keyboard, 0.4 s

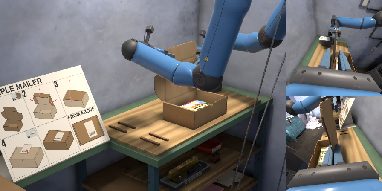R 214 559 1928, -57 34 -75, -79 2 61, 7. L 99 483 1802, 62 30 72, 75 5 -67, 26. Base. Camera 1606, 0 34 94, 100 0 0

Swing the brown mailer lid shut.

R> x7 L> a28 r6 s24 k3 q2 j2 x26
